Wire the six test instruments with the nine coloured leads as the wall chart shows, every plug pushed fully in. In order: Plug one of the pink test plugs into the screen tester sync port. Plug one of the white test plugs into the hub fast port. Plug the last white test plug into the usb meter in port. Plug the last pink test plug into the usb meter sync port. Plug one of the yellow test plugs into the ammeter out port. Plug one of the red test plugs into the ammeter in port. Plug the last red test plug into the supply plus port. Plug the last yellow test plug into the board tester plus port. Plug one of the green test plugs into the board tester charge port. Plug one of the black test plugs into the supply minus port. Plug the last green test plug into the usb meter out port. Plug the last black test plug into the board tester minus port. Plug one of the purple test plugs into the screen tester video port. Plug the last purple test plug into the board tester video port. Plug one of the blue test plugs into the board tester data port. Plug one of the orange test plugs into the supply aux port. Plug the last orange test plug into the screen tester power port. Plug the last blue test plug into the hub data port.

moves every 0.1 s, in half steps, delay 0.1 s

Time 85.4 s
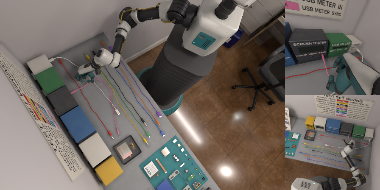C569 R468768347499591458400500501014t517526606i517568607m507544574r490540566l478539559e528728441

R565496443498460499500
R567498444498462499500
R568498442500460500500
R565498443500460500500
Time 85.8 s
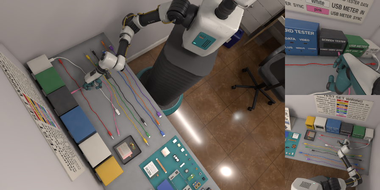C569 R481768336511591459403500474014t517526606i517568607m507544574r490540566l478539559e533735436

R565496443500460500500
R567498444500460500500
R567502444500460500500
R566512446500462500500
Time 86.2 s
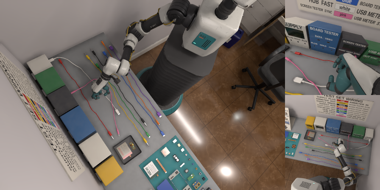C569 R494768324521591464414500449014t517526606i517568607m507544574r490540566l478539559e539742426

R566524446501462498500
R560532454500468500500
R549534463498474499500
R531526480500484500500
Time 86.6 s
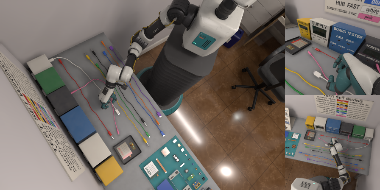C569 R507772314530591471430500429014t517526606i517568607m507544574r490540566l478539559e548747415

R514510490500492500500
R506500499
hold
hold
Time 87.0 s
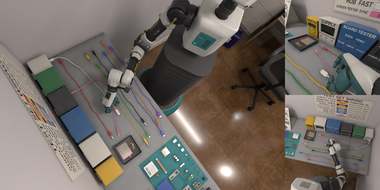C569 R511776311532591473435500424014t517526606i517568607m507544574r490540566l478539559e551749412

hold
hold
hold
R500498500
R498500499
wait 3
